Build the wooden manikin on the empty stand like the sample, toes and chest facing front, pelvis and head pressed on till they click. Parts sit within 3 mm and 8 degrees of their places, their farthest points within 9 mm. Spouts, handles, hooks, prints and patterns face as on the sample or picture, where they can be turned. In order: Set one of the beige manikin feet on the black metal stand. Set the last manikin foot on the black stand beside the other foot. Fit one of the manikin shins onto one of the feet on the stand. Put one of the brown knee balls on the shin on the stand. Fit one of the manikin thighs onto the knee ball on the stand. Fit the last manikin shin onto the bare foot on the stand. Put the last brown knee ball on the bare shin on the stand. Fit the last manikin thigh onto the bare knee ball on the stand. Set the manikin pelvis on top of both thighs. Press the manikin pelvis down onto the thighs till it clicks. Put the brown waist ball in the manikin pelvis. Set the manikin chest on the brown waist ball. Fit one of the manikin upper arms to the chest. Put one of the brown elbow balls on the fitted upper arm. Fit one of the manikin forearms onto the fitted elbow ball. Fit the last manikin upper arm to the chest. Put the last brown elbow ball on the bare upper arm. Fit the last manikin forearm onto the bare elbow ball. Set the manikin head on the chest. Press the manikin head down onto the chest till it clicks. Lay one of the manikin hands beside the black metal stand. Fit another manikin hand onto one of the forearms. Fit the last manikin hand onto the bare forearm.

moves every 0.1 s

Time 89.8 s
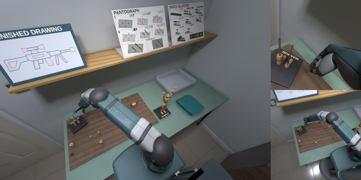C545 R376699379488598487434502575007t515531624i515562626m506544567e457589328 E472547

R484454479499496499500t501508498m500500499
R481458475499495499500t501506498i501495498
R477470470500494500500
R475484467500493500500t501506499m500500501
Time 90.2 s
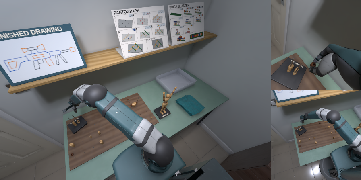C545 R369682369489598486429502571007t515531624i515562626m506544566e457578321 E472547

R477497471500494500500
R483506478500496500500
R491506488500498500500
R497502495500499500500
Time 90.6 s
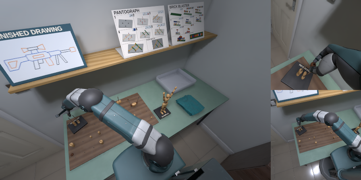C545 R362683360490599486425502566007t515531625i516562626m506544567e454580317 E472547

hold
R500500499
hold
hold
R498500498498501499500
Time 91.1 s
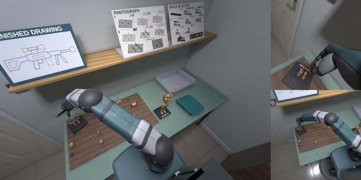C545 R361683359490598486425502566007t515531625i516562626m506544567e454580317 E472547

R496501496497501497500
R495502495496502496500
R495502495496502497500
R497504496497501497500
